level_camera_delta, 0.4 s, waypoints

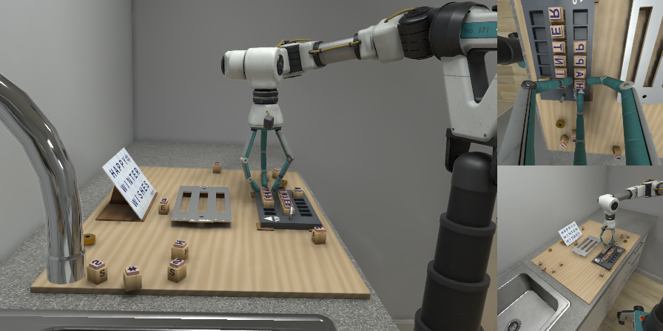R 58 308 1014, 6 100 0, -89 6 46, 34, tips 0 -24 199, 20 12 199, -20 12 200. Base. Camera 360, 1 25 97, 100 -5 0

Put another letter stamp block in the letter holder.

R485480504500501500503t500499500i501500500m499501500 B500500500
